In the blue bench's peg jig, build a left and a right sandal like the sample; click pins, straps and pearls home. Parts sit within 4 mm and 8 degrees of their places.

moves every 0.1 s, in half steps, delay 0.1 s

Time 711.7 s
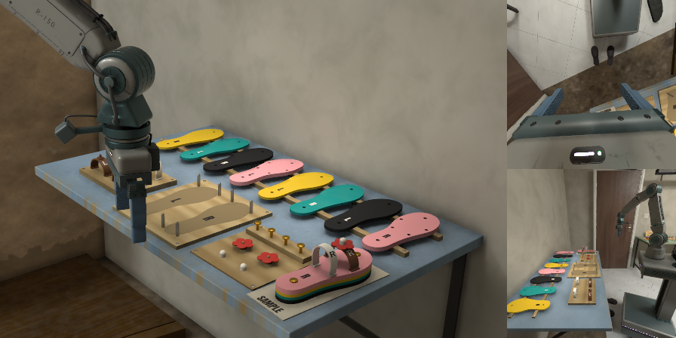C521 R457619499500600500464500593110e384516520

hold
B495500502
B482500508
B466500516
B453499522
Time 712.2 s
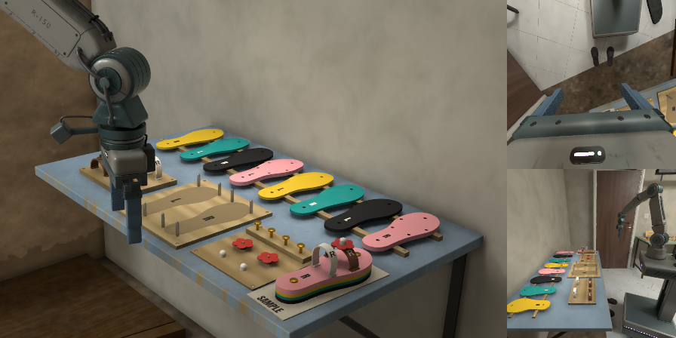C521 R454619498499600500463500593110e381516519

B448499525
B451499523
B460499518
B475500511
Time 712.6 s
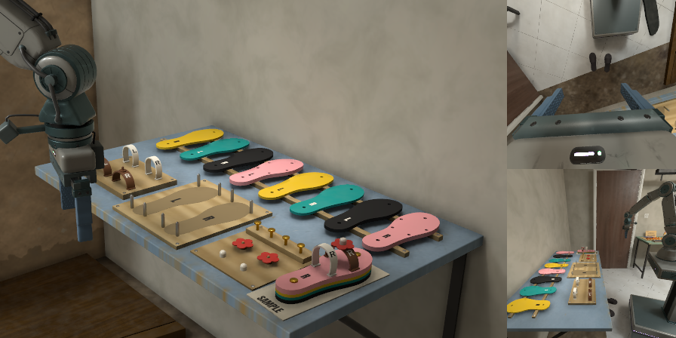C521 R435618498500600500457500590110e362516514

B490500505
B497500510
B495500525
R497498501 B489499543
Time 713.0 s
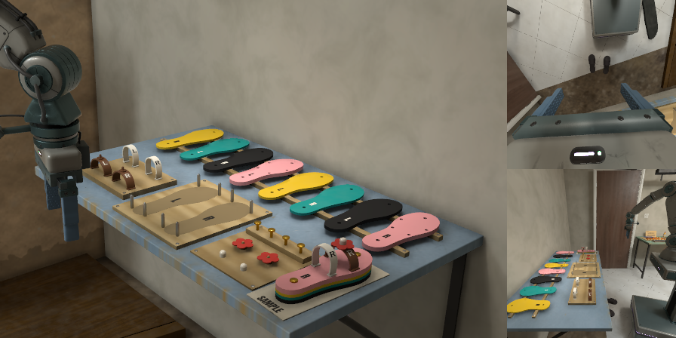C521 R431619498500600500455500589110e356516512

B483499556
R499500502 B480499565
B479498570
B478498574
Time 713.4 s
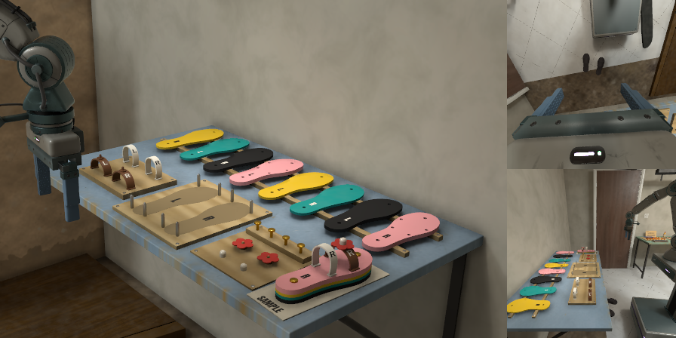C521 R425619516500600500440500580110e350516516

R499500502 B478498572
B480499566
B483499558
B486499547
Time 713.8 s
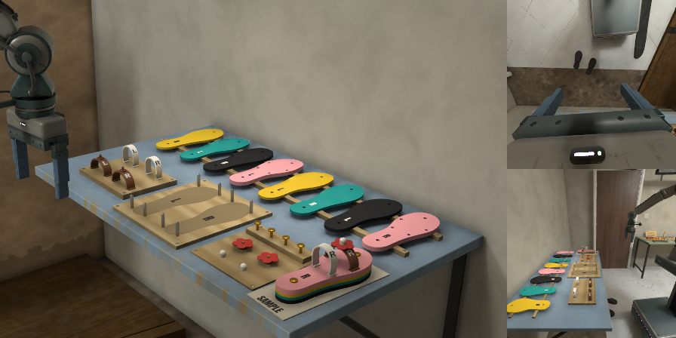C521 R413619534500600500425500566110e340516518

R503500499 B490499534
B495499517
R503500499
R501500498
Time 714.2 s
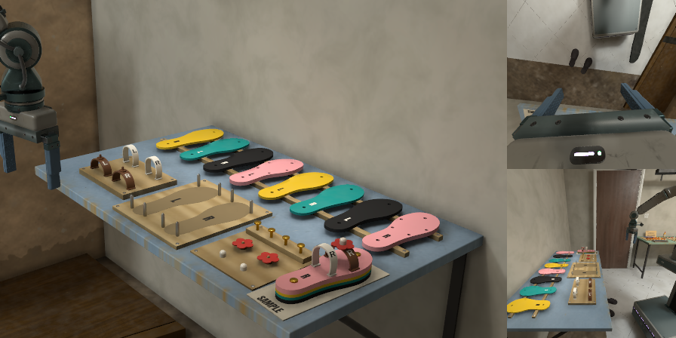C521 R408619540500600500419500559110e335516519

hold
hold
hold
hold
B502500500
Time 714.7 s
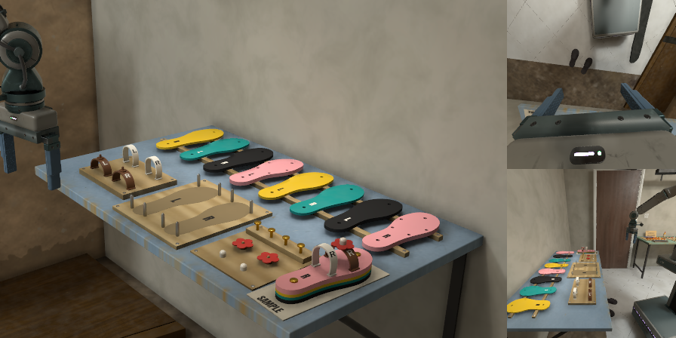C521 R408619540500600500420500559110e335516519

B508500500
B517500500
B526500501
B534500503
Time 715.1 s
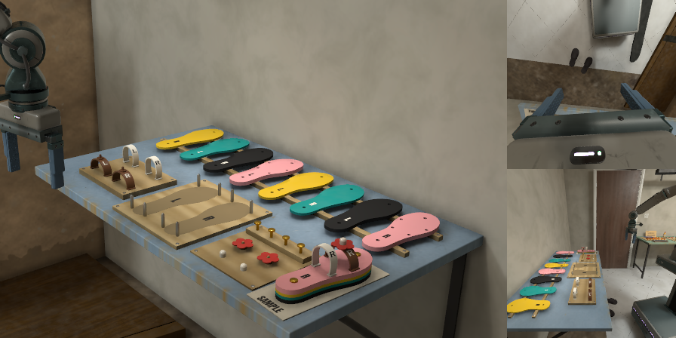C521 R410618542500600500420500560110e337516521

B542500504
B550501503
B556501503
B561501501
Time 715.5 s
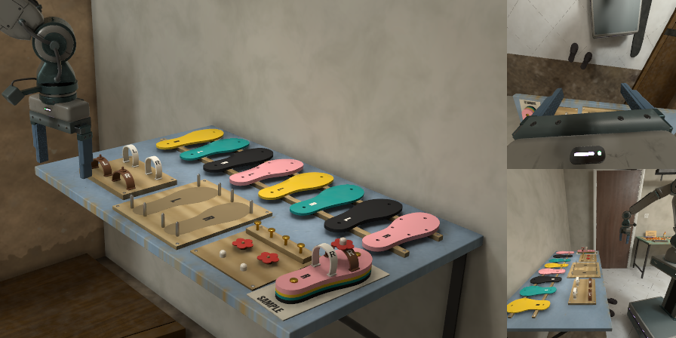C521 R420618556500600500420500560110e347516535

B565500499
B568500499
B570500499
B572500500
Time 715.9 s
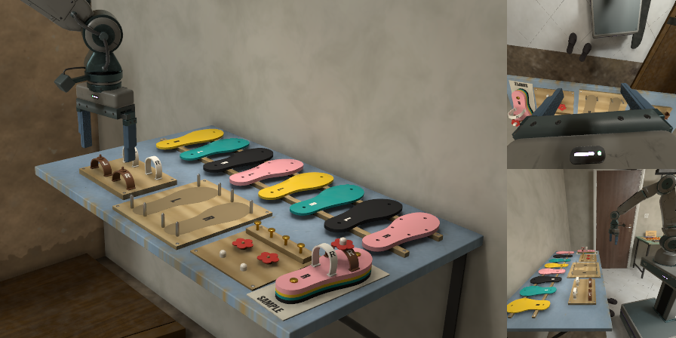C521 R436619578500600500420500560110e363516557

B572500499
B570500499
B567500499
B563500500
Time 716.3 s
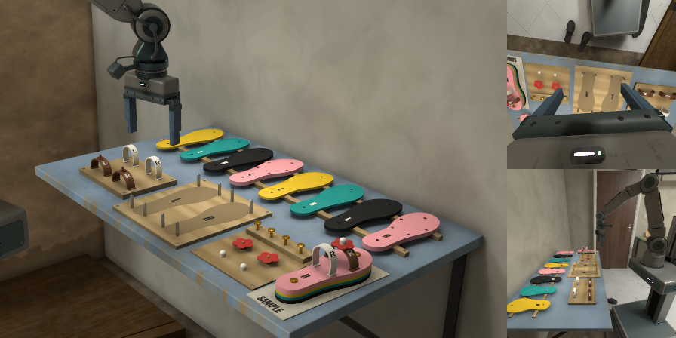C521 R455619603500600500420500560110e381516581

B559500500
B553500500
B547500499
B539500500
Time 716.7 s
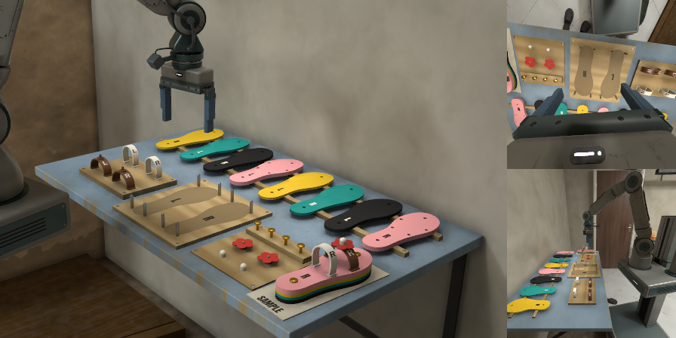C521 R468619621500600500420500560110e396516602

B531500500
B523500500
B514500500
hold
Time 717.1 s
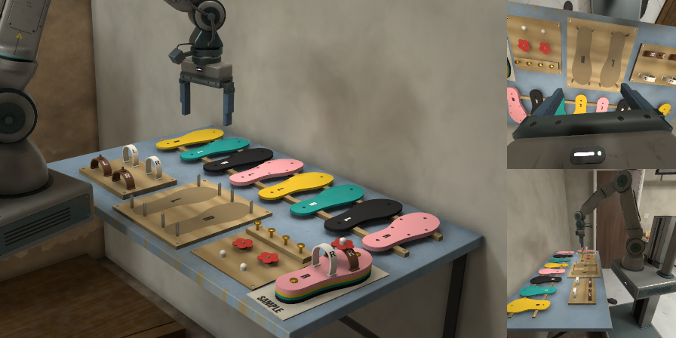C521 R478619634500600500420500560110e405516613

hold
hold
hold
hold
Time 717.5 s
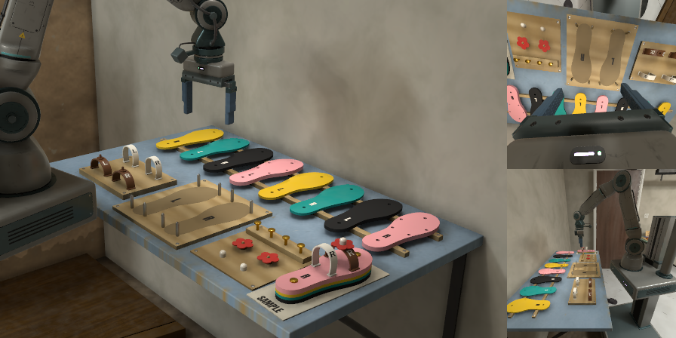C521 R479618635500600500420500560110e406516614

hold
B500500500
R500508500e500508500
R500522500e500522500
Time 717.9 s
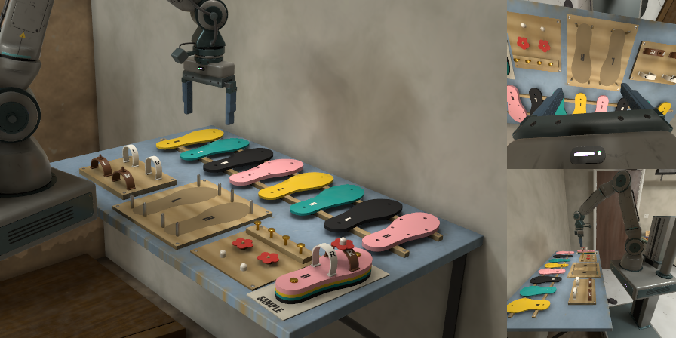C521 R479619635500600500420500560110e406516614

R500534500e500536500
R500544500e502542501
R500554500e506544502
R500552500e504544501
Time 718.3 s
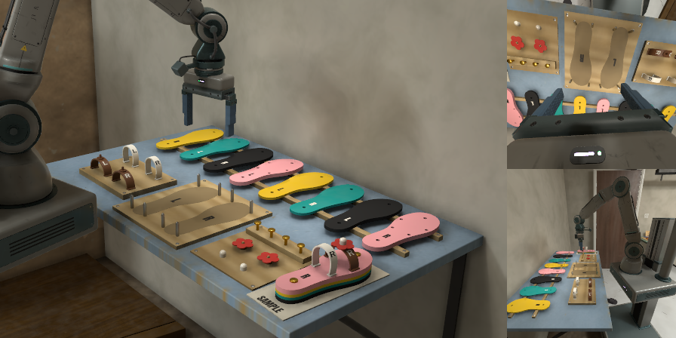C521 R479625635500600500420500560110e406522614

R500544500e500544500
R500542500e500544500
R500542500e500542500
R500542500e500542500
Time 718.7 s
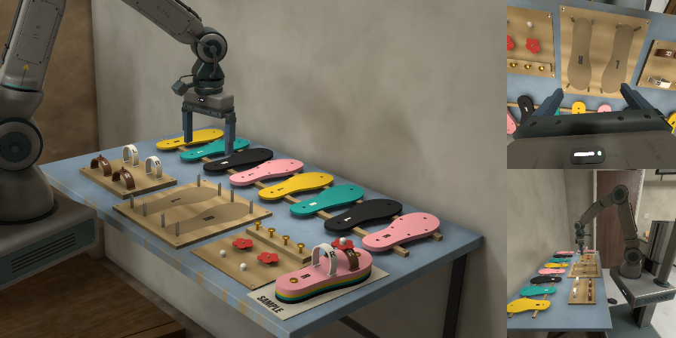C521 R479637635500600500420500560110e406531614

R500538500e498542499
R500542500e500542500
R500540500e500542500
R500540500e498542499
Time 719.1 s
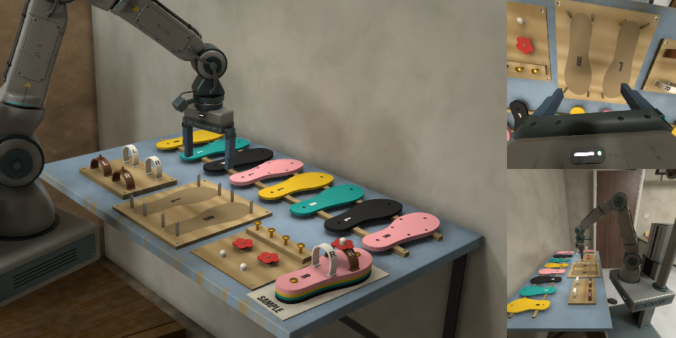C521 R479646635500600500420500560110e406540614

R500536500e496542499
R500528500e494538498
R500514500e496522499
hold
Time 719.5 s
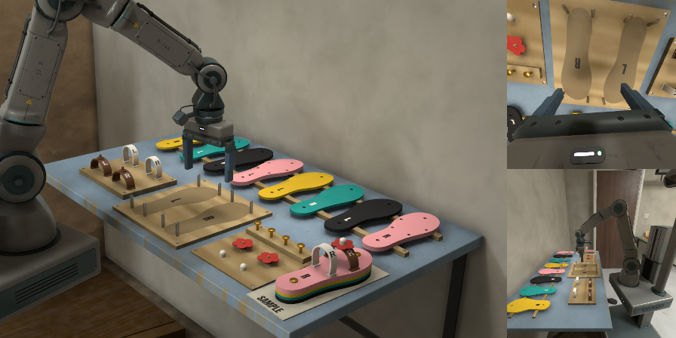C521 R479653635500600500420500560110e406549614

hold
hold
hold
R513502498500500500462
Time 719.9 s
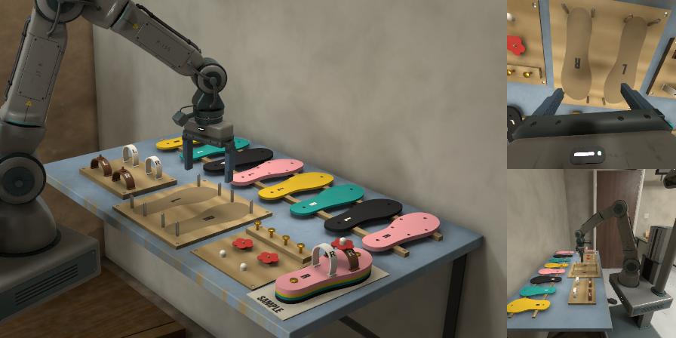C521 R479653635500600500420500560110e405550614

R530504493
R557508488500502500500
R580510483501504498500
R598512478503506499500
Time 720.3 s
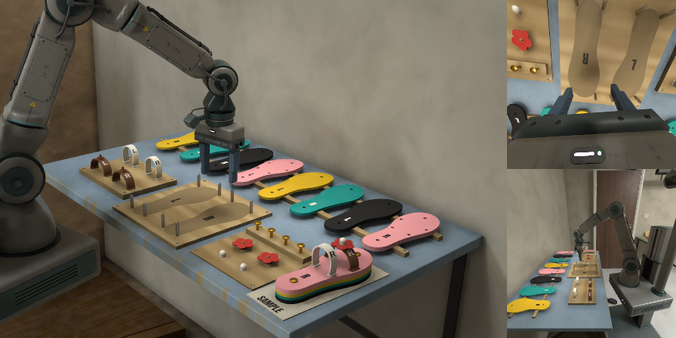C521 R487654633500600500420500560072e411552615

R605512477503508499500
R608512475501510498500
R607512477501510498500
R607514477501508496500
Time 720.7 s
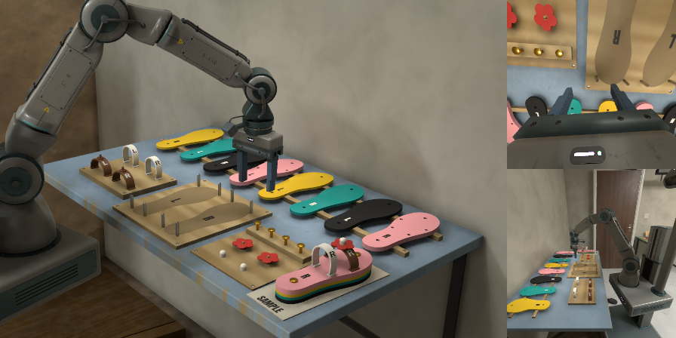C521 R510656628501600501424500565072e427560617

R608514475503508497500
R607514477503508499500
R607514477501508498500
R607516477501508496500
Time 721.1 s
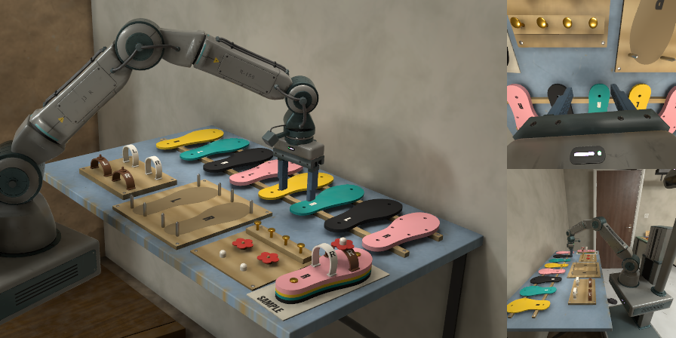C521 R532659623501600502428500570072e445574617

R602518480503508497500
R584518482503506499500
R566516487501504498500
R543512491
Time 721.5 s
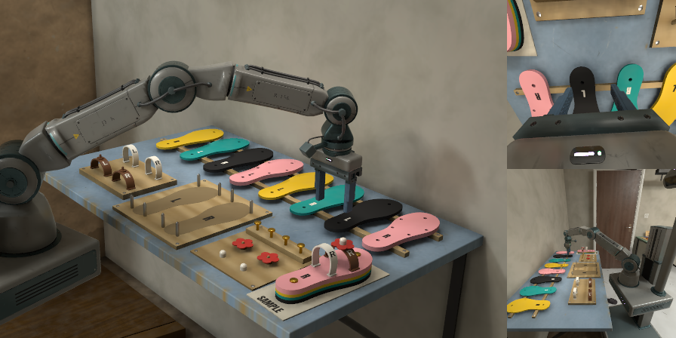C521 R552663619502600503432499573072e461595614

R525512494
R511506498
R504502499
R502500501
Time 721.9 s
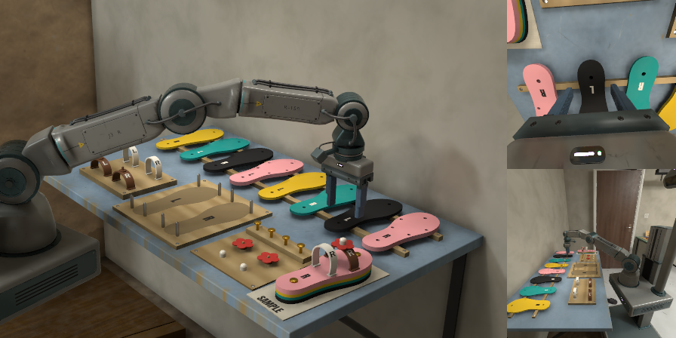C521 R556665617503600503432500573072e467606612

hold
hold
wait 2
R499506502
R499514502
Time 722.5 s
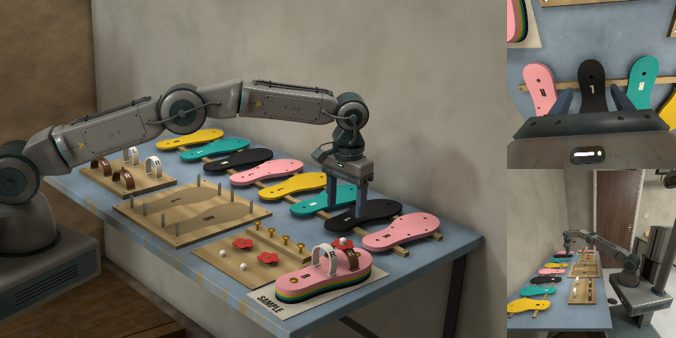C521 R557665618503600503432500573072e467606612

R499524502
R499532504
R499532504
R499526502
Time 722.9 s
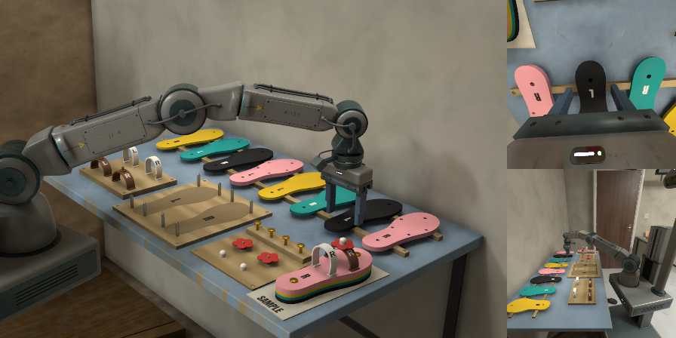C521 R557671618503600503432500573072e467606613

R500514500
R500506500
hold
R501500498500500500477
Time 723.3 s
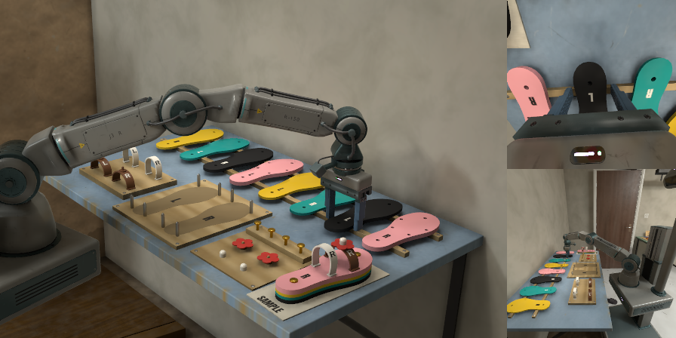C521 R557674618503600503432500573072e467607613

hold
hold
hold
hold
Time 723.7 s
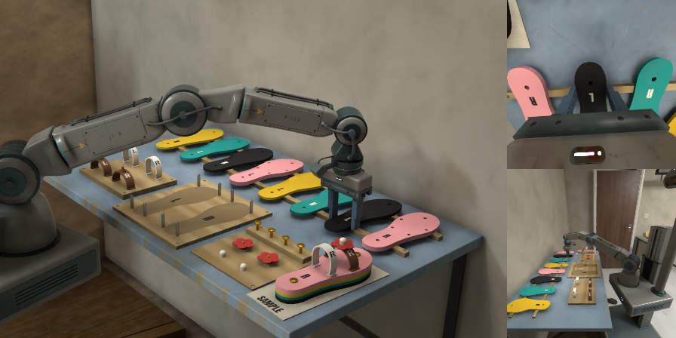C521 R557674618503600503432500573055e467607613

R497488501
R493474502
R466464505
R433464511
R406468515
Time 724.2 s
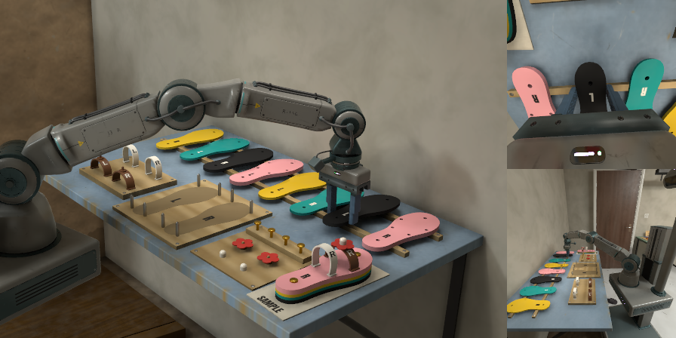C521 R554670619503600503432500573054e465601613

R393478516
R389488515
R389490517
R389492517
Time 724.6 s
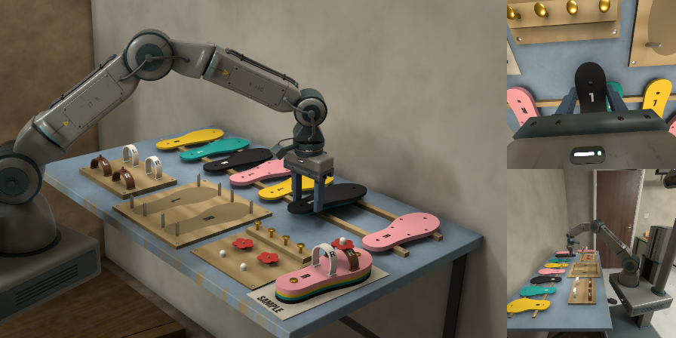C521 R533665622504600503432500573054e448576616

R389494517
R389494515
R389494517
R389494517
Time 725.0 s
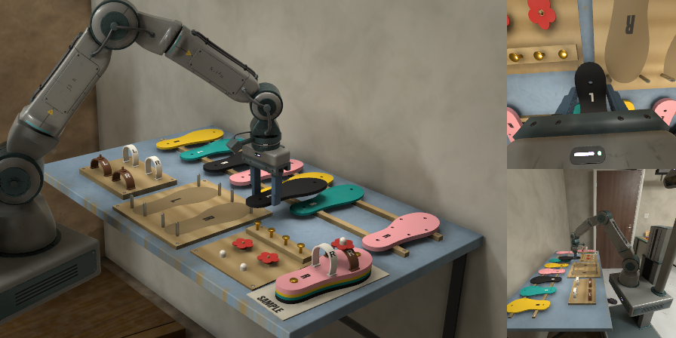C521 R509663626504600503432500573054e430562617

R391494516500500500500
R391494516
R391496516
R390496518
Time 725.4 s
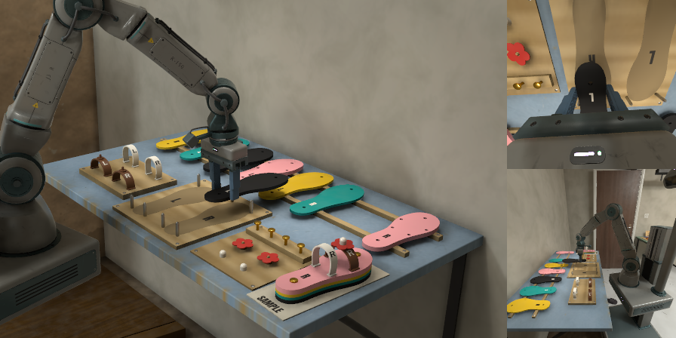C521 R486662629504600503432500573054e413552615

R391496516
R393498516
R398500514
R415504513
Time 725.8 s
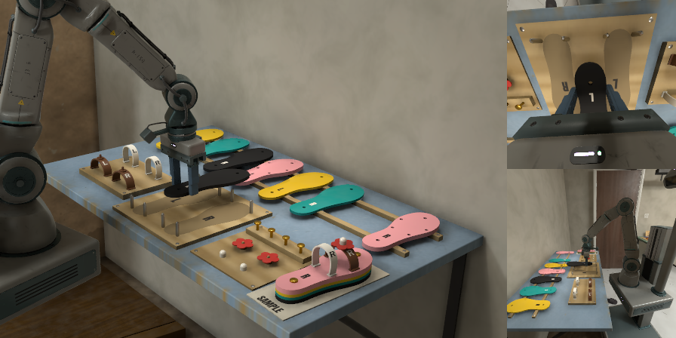C521 R463662633504600503432500574054e395547611

R434506509
R458508507
R475508504
R489506502
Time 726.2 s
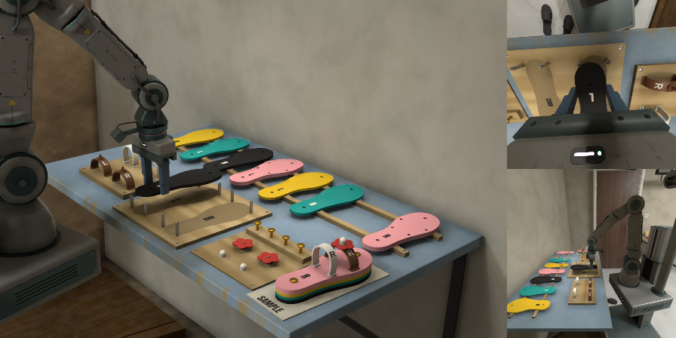C521 R448663635504600503432500574054e386546607

R496504501
hold
hold
hold
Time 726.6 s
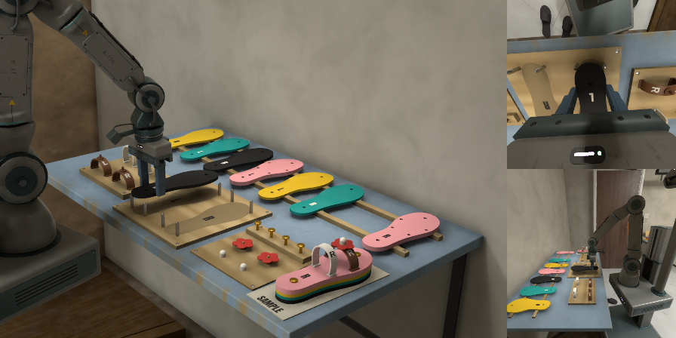C521 R446664636503600503432500573054e385546607

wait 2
R502502501
R501508503
R501516503
R500524500
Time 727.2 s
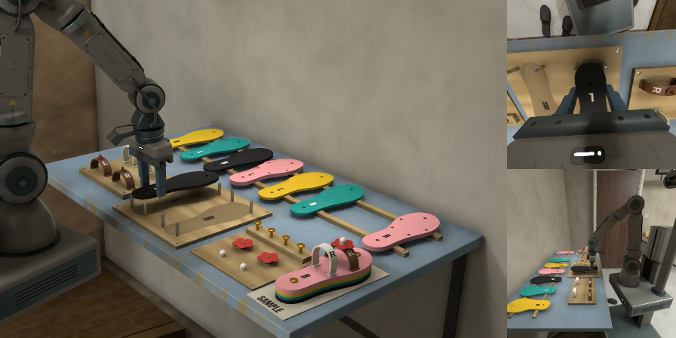C521 R447665636503600503432500573054e386546607

R500532500
R500534500
R500530500
R500520500
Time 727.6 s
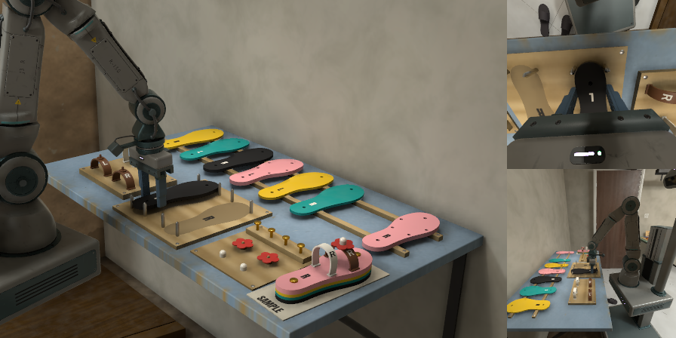C521 R447672636503600503432500573054e391546610

R500512500
R500506500500500500512
hold
hold
